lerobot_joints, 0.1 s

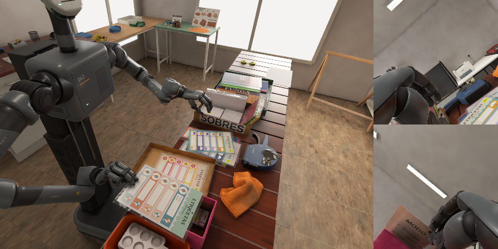R joints -2 78 -61 118 -89 -92 137, 423 -284 1073, 97 -17 -16, 16 -2 99, 0, tips 16 41 122, 24 54 124, 6 53 123, -13 40 65. L joints 1 51 -28 125 -21 -39 67, 575 193 1082, 64 -9 -76, -75 11 -65, 30, tips 17 -23 124, 26 -70 125, 6 -70 125, -13 -40 67. Torso joints 754. Base. Camera 685 -645 1662, -18 76 -63, 96 27 4
{"right_j1.pos": -1.5, "right_j2.pos": 77.9, "right_j3.pos": -61.0, "right_j4.pos": 117.8, "right_j5.pos": -88.9, "right_j6.pos": -92.2, "right_j7.pos": 137.3, "right_grip.pos": 0, "right_thumb_x.pos": 16.4, "right_thumb_y.pos": 41.2, "right_thumb_z.pos": 122.4, "right_index_x.pos": 24.1, "right_index_y.pos": 53.8, "right_index_z.pos": 123.8, "right_middle_x.pos": 5.6, "right_middle_y.pos": 53.5, "right_middle_z.pos": 123.2, "right_ring_x.pos": -13.1, "right_ring_y.pos": 40.2, "right_ring_z.pos": 64.6, "left_j1.pos": 0.5, "left_j2.pos": 50.7, "left_j3.pos": -28.0, "left_j4.pos": 125.1, "left_j5.pos": -20.7, "left_j6.pos": -39.2, "left_j7.pos": 67.0, "left_grip.pos": 31, "left_thumb_x.pos": 17.1, "left_thumb_y.pos": -23.3, "left_thumb_z.pos": 124.2, "left_index_x.pos": 25.6, "left_index_y.pos": -69.8, "left_index_z.pos": 124.9, "left_middle_x.pos": 5.6, "left_middle_y.pos": -70.2, "left_middle_z.pos": 124.9, "left_ring_x.pos": -13.1, "left_ring_y.pos": -40.0, "left_ring_z.pos": 66.5, "t1.pos": 754.0, "forward.pos": 0.0, "left.pos": 0.0, "turn_left.pos": 0.0}

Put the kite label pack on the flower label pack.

{"right_j1.pos": -1.3, "right_j2.pos": 80.4, "right_j3.pos": -60.0, "right_j4.pos": 121.4, "right_j5.pos": -89.2, "right_j6.pos": -93.8, "right_j7.pos": 135.7, "right_grip.pos": 0, "right_thumb_x.pos": 20.8, "right_thumb_y.pos": 70.0, "right_thumb_z.pos": 107.9, "right_index_x.pos": 23.2, "right_index_y.pos": 39.3, "right_index_z.pos": 117.3, "right_middle_x.pos": 5.6, "right_middle_y.pos": 41.2, "right_middle_z.pos": 116.8, "right_ring_x.pos": -13.1, "right_ring_y.pos": 40.2, "right_ring_z.pos": 61.7, "left_j1.pos": 0.5, "left_j2.pos": 50.7, "left_j3.pos": -28.0, "left_j4.pos": 125.1, "left_j5.pos": -20.8, "left_j6.pos": -39.1, "left_j7.pos": 67.0, "left_grip.pos": 32, "left_thumb_x.pos": 17.0, "left_thumb_y.pos": -23.4, "left_thumb_z.pos": 124.2, "left_index_x.pos": 25.6, "left_index_y.pos": -69.6, "left_index_z.pos": 125.0, "left_middle_x.pos": 5.6, "left_middle_y.pos": -70.4, "left_middle_z.pos": 124.9, "left_ring_x.pos": -13.2, "left_ring_y.pos": -39.9, "left_ring_z.pos": 66.6, "t1.pos": 754.5, "forward.pos": 0.0, "left.pos": 0.0, "turn_left.pos": 0.0}
